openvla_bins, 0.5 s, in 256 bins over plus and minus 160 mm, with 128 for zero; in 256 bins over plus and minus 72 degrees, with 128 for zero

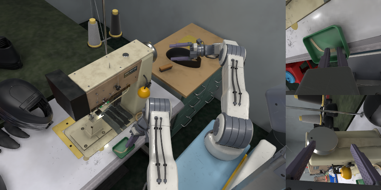R 167 -242 1216, -98 3 21, 18 67 72, 80. L -75 274 1164, -45 72 53, 76 0 65, 14. Camera 1850, 8 -65 -75

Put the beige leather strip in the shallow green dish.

128 128 128 128 128 128 255 134 114 116 128 128 129 46
